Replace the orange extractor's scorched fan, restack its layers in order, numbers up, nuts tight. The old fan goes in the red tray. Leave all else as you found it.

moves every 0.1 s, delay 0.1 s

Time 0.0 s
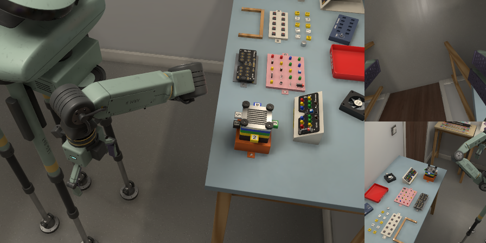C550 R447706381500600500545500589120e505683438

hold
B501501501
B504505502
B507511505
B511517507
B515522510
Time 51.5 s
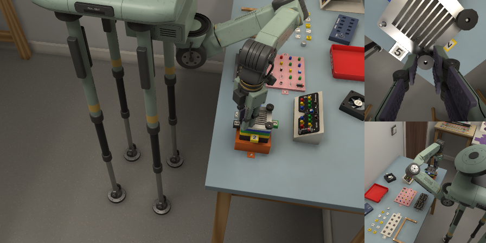C550 R548722438500600500524500403030e588683515

R500500500500563500500
R500500499500563500500e507519488
R500500500500562500500e501504496
R500500500500562499500e500502498
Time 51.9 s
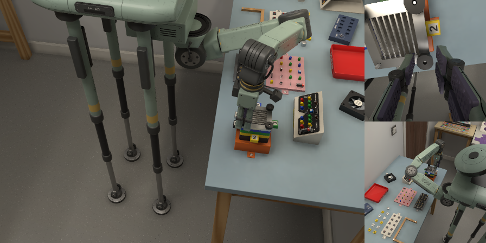C550 R548722438500600500448500415031e592692510

R500500500500562500500e500502498
R500500500500562500500e500500500
R500500500500563500500e499496502
R500500500500563500500e500500500
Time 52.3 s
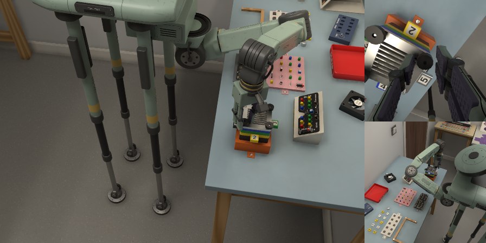C550 R548722438500600500401500487031e592692510

R500500500500563500500e500501499
R500500500500561500500e500500500
R500500500500562500500e499497502
R500500500500562500500e500500500
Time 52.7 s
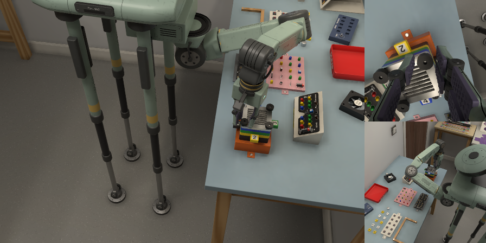C550 R548722438500600500429500570031e592692510

R500500500500562500500e501502500
R500500500500563500500e500500499
R500500500500563500500e500502498
R500500500500561500500e500501499
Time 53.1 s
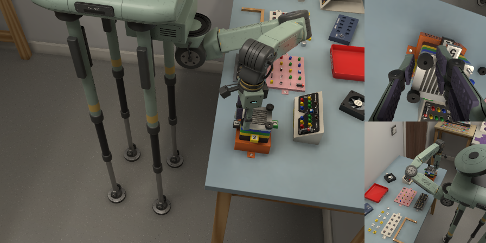C550 R548722438500600500520500598031e592693510

R500500500500562500500e499499500
R500500500500563500500e499496501
R500500500500563500500e500500499
R500500500500561500500e501503498
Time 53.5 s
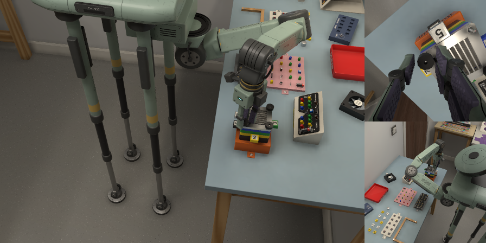C550 R548722438500600500584500555031e592692510

R500500500500555500487e499498501
R500500500500513500500e494482510
R500500500500467499500
R500500501500443499500e490475514
